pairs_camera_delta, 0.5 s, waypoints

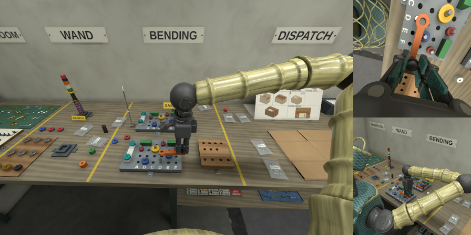R 23 119 548, 0 79 62, 3 -62 79, 24. Base. Head -9 37. Camera 1324, 0 -80 -60

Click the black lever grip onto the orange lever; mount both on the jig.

position x=-8 y=+16 z=-5 rotation rx=-0.6 ry=+0.2 rz=+0.7 grip=-24 | base forward=+0 left=+0 turn_left=+0.0
